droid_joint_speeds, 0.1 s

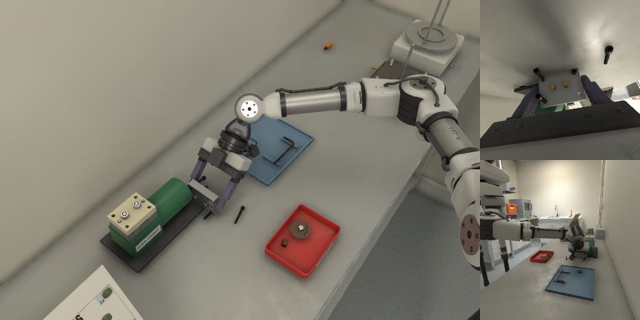R joints 58 84 -99 92 124 -57 115, 780 50 31, 5 70 -71, -100 8 1, 79. Torso joints 611. Base. Camera 379 533 866, 36 -55 -75, -82 -57 3

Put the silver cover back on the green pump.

[0.00, 0.00, 0.00, 0.00, 0.00, 0.00, 0.00, 0.64, 0.000, 0.000, 0.000, 0.00]
